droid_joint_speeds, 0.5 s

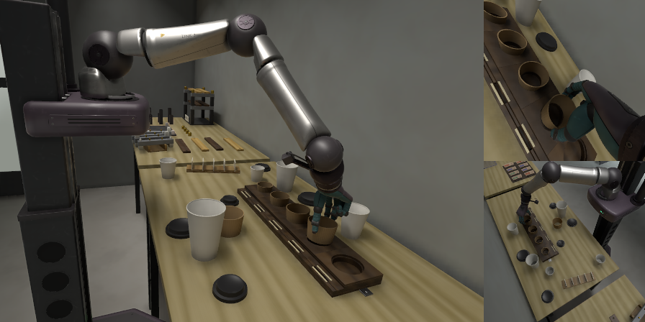R joints 22 78 -34 69 -91 -58 59, 560 -310 71, -5 -3 -100, 89 46 -6, 71, tips 15 2 124, 24 88 125, 7 89 125, -10 41 64, -22 39 58. Torso joints 876. Base. Camera 68 -852 448, 39 87 -30, 92 -39 7

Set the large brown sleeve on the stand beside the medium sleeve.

[0.07, 0.01, 0.06, 0.03, 0.08, -0.03, -0.14, 0.23, 0.000, -0.009, 0.000, 0.000, 0.007, 0.000, 0.000, 0.006, 0.000, 0.000, 0.000, 0.000, 0.000, 0.000, 0.000, 0.000, 0.000, 0.000, 0.000]
